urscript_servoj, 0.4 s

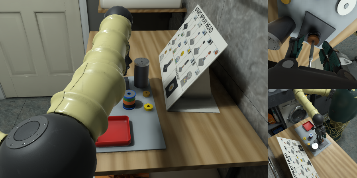R joints 107 15 88 97 -66 -69 -20, 645 235 96, -7 36 -93, -98 -19 0, 59. Torso joints 424. Camera 644 -502 540, 8 80 -59, 100 -9 2
servoj([1.8715, 0.2580, 1.5285, 1.6970, -1.1520, -1.2112, -0.3559])
rq_move(120)
set_torso([0.424])

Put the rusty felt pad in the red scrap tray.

servoj([1.8381, 0.2706, 1.5151, 1.7163, -1.1727, -1.1662, -0.3591])
